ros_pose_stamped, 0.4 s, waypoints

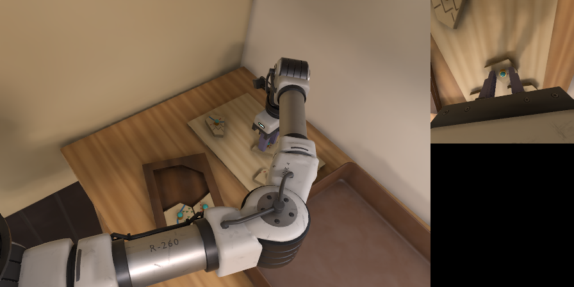R 862 38 835, 0 1 -100, 100 1 0, 28. Base. Camera 323 -242 1530, 48 40 -78, 73 -68 10
pose: {position: {x: 0.8621, y: 0.0379, z: 0.8347}, orientation: {x: -0.702, y: -0.712, z: -0.003, w: 0.000}}
gripper: {position: 0.0277}
base: {forward: 0.0000, left: 0.0000, turn_left: 0.000}

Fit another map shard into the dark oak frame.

pose: {position: {x: 0.8621, y: 0.0380, z: 0.8350}, orientation: {x: -0.702, y: -0.712, z: -0.003, w: 0.000}}
gripper: {position: 0.0000}
